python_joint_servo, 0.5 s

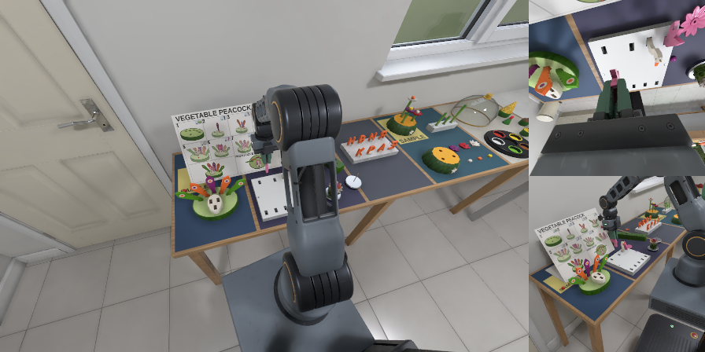R joints 11 30 99 0 60 -2, 499 -83 926, -14 2 -99, -14 -99 0, 7. Torso joints 474. Base. Head -24 52. Camera 9 136 1496, 57 -25 -78, -40 -92 0
arm.servo_j([0.185, 0.516, 1.724, -0.008, 1.040, -0.042])
arm.gripper.move(0.007)
torso.move(0.474)
base.move(0.000, 0.000, 0.000)
head.move(-0.410, 0.900)

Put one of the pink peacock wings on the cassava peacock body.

arm.servo_j([-0.132, 0.414, 1.819, 0.034, 1.002, 0.257])
arm.gripper.move(0.005)
head.move(-0.408, 0.899)
